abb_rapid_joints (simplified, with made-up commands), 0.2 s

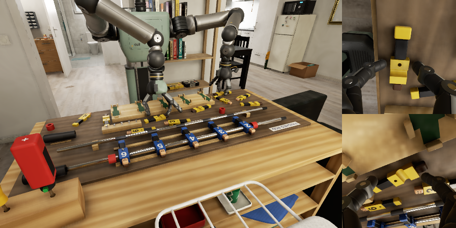R joints 114 9 -125 105 -60 1 113, 540 -59 41, 25 -8 -96, 35 94 1, 69, tips 0 -44 145, 23 103 129, 0 43 146, -23 103 129. L joints 123 71 -135 124 -74 1 -41, 402 381 31, 0 1 -100, 100 -1 0, 40, tips 0 30 145, 23 -103 129, 0 -27 146, -23 -103 129. Torso joints 671. Base. Camera 1250 -247 424, -83 29 -47, 34 94 -2
T_ROB_R: MoveAbsJ [114.0,9.3,-125.1,104.7,-60.1,1.1,112.7], v10, fine, tool0;
T_ROB_R: g_MoveTo 69.0;
T_ROB_R: Set_thumb [0.0,-43.9,145.2];
T_ROB_R: Set_index [23.0,102.9,128.8];
T_ROB_R: Set_middle [0.0,42.8,146.3];
T_ROB_R: Set_ring [-23.0,102.9,128.8];
T_ROB_L: MoveAbsJ [123.4,70.7,-134.7,123.7,-74.1,1.3,-41.2], v10, fine, tool0;
T_ROB_L: g_MoveTo 39.7;
T_ROB_L: Set_thumb [0.0,30.0,144.8];
T_ROB_L: Set_index [23.0,-102.6,129.0];
T_ROB_L: Set_middle [0.0,-27.4,146.3];
T_ROB_L: Set_ring [-23.0,-102.6,129.0];
Set_torso [671.0];
Set_base [0.0,0.0,0.0];

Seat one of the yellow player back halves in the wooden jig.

T_ROB_R: MoveAbsJ [113.5,9.1,-125.3,104.4,-59.9,0.9,112.5], v20, fine, tool0;
T_ROB_R: g_MoveTo 69.8;
T_ROB_R: Set_thumb [0.0,-43.8,145.1];
T_ROB_R: Set_index [23.0,103.2,129.3];
T_ROB_R: Set_middle [0.0,43.3,146.6];
T_ROB_R: Set_ring [-23.0,103.2,129.3];
T_ROB_L: MoveAbsJ [122.8,70.5,-134.7,123.3,-73.5,1.0,-41.5], v20, fine, tool0;
T_ROB_L: g_MoveTo 39.4;
T_ROB_L: Set_thumb [0.0,30.2,144.9];
T_ROB_L: Set_index [23.0,-102.2,128.6];
T_ROB_L: Set_middle [0.0,-27.4,147.0];
T_ROB_L: Set_ring [-23.0,-102.2,128.6];
